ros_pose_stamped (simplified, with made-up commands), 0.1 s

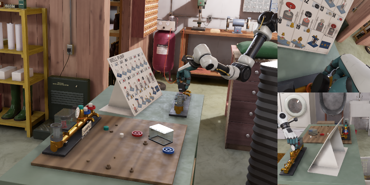R 465 -403 992, 0 1 -100, -11 -99 -1, 26, tips 14 20 124, 15 76 126, 7 45 63, -10 43 56, -22 42 51. Base. Camera 1891 808 1482, -65 -71 -28, -75 66 4
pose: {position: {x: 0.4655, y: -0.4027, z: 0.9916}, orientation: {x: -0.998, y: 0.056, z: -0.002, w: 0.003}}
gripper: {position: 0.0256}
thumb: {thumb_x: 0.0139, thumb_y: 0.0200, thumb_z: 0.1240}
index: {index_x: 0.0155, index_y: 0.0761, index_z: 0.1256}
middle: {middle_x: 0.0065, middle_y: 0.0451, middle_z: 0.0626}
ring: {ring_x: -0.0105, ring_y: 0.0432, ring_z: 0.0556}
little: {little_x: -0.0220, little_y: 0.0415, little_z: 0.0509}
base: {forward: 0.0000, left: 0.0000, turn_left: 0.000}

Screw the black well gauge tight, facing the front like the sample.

pose: {position: {x: 0.4662, y: -0.4025, z: 0.9915}, orientation: {x: -0.999, y: 0.054, z: 0.000, w: -0.002}}
gripper: {position: 0.0105}
thumb: {thumb_x: 0.0180, thumb_y: 0.0433, thumb_z: 0.1177}
index: {index_x: 0.0178, index_y: 0.0514, index_z: 0.1193}
middle: {middle_x: 0.0065, middle_y: 0.0443, middle_z: 0.0631}
ring: {ring_x: -0.0103, ring_y: 0.0426, ring_z: 0.0557}
little: {little_x: -0.0216, little_y: 0.0415, little_z: 0.0509}
